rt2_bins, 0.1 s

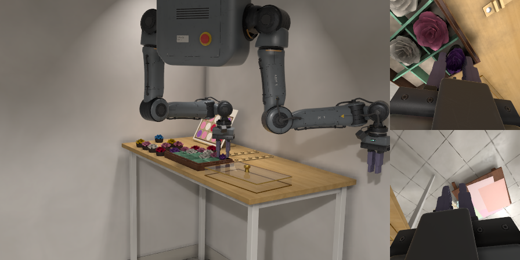R 201 -590 886, 0 0 -100, -28 -96 0, 16. L 330 89 832, 0 0 -100, 30 -95 0, 32. Base. Camera -1572 -919 1299, 84 51 -16, 52 -85 1

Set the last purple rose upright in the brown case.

0 128 128 128 128 128 128 212 128 128 127 128 128 128 178 128 128 128
